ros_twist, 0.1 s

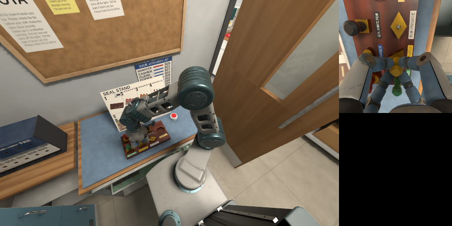R 348 165 110, 8 4 -100, -71 70 -3, 20, tips 0 -18 157, 20 0 157, 0 21 157, -19 0 157. Base. Head -26 52. Camera 8 130 750, 55 -27 -79, -44 -90 0

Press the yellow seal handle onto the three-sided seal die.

twist: {linear: {x: -0.001, y: -0.003, z: -0.033}, angular: {x: -0.02, y: 0.03, z: 0.04}}
gripper: {position: 0.005}
thumb: {thumb_x: 0.000, thumb_y: 0.000, thumb_z: 0.000}
index: {index_x: 0.000, index_y: 0.000, index_z: 0.000}
middle: {middle_x: 0.000, middle_y: 0.000, middle_z: 0.000}
ring: {ring_x: 0.000, ring_y: 0.000, ring_z: 0.000}
cmd_vel: {linear: {x: 0.000, y: 0.000}, angular: {z: 0.00}}
head: {pan: 0.00, tilt: 0.00}
